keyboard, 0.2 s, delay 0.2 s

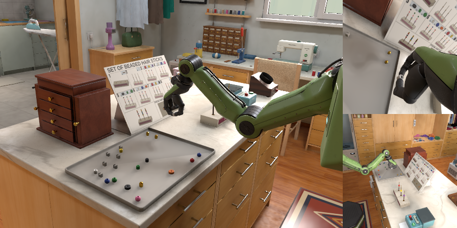R 33 436 1102, 17 98 -11, -63 20 75, 1, tips 18 35 106, 19 57 108, 6 44 65, -10 42 58. Base. Camera 551, 1 36 93, 100 -4 0

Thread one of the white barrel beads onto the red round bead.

> d28 r13 w36 i1 e8 x1
